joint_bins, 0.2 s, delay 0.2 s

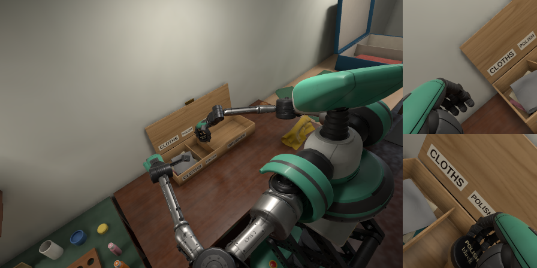R joints 81 4 -72 67 41 -72 48, 625 92 923, 1 1 -100, 97 23 1, 51, tips 15 16 124, 21 82 125, 4 82 125, -12 77 122, -28 78 109. L joints 85 99 -74 114 86 -39 9, 512 413 1028, 29 -5 -95, -94 16 -30, 49, tips 15 -14 124, 21 -79 125, 4 -79 125, -13 -79 121, -28 -82 109. Torso joints 236. Base. Camera -99 560 1692, 64 -40 -65, -63 -76 -15

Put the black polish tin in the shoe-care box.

129 119 125 115 129 133 127 97 128 128 128 128 128 128 128 128 128 128 128 128 128 128 128 128 128 128 128 128 128 128 131 128 128 128 128 128 128 128 128 128 128 128 128 128 128 128 128 128 128 128
